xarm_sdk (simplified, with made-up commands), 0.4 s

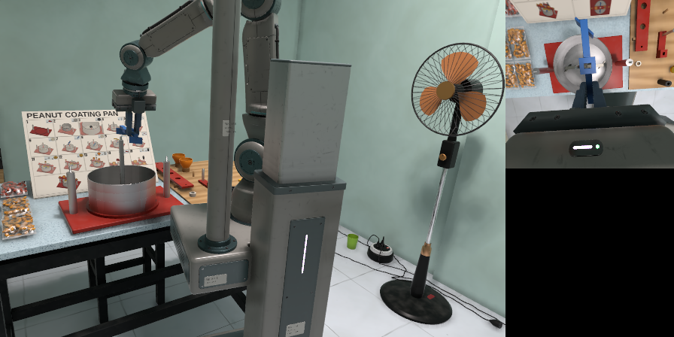R 319 306 260, 25 6 -97, 25 -97 0, 11. Base. Camera -785 360 489, 89 -36 -29, -35 -93 7
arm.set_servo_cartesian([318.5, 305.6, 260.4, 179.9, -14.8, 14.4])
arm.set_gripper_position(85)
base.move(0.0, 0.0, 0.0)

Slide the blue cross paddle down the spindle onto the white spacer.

arm.set_servo_cartesian([312.7, 327.8, 251.9, 180.0, -14.8, 14.5])
arm.set_gripper_position(2)
